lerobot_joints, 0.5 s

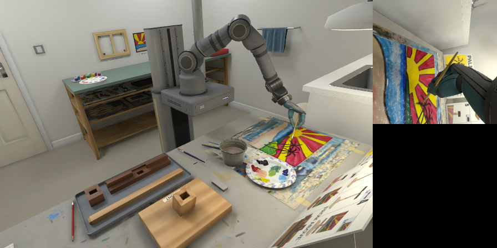R joints -29 54 15 103 65 -39 -81, 478 254 58, 25 -39 -88, 85 53 0, 0, tips 13 35 105, 17 45 105, 3 46 106. Torso joints 585. Base. Camera 895 -626 551, -74 50 -45, 59 80 -10
{"j1.pos": -29.0, "j2.pos": 53.9, "j3.pos": 15.1, "j4.pos": 102.6, "j5.pos": 65.4, "j6.pos": -39.0, "j7.pos": -81.1, "grip.pos": 0, "thumb_x.pos": 13.3, "thumb_y.pos": 35.0, "thumb_z.pos": 104.7, "index_x.pos": 17.2, "index_y.pos": 44.5, "index_z.pos": 104.6, "middle_x.pos": 3.3, "middle_y.pos": 46.2, "middle_z.pos": 105.8, "t1.pos": 585.3, "forward.pos": 0.0, "left.pos": 0.0, "turn_left.pos": 0.0}

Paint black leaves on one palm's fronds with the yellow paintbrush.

{"j1.pos": -28.2, "j2.pos": 50.1, "j3.pos": 15.2, "j4.pos": 108.3, "j5.pos": 64.7, "j6.pos": -40.1, "j7.pos": -78.2, "grip.pos": 0, "thumb_x.pos": 11.8, "thumb_y.pos": 40.4, "thumb_z.pos": 102.8, "index_x.pos": 17.0, "index_y.pos": 42.2, "index_z.pos": 103.8, "middle_x.pos": 4.0, "middle_y.pos": 41.5, "middle_z.pos": 103.2, "t1.pos": 585.3, "forward.pos": 0.1, "left.pos": -0.2, "turn_left.pos": 0.0}
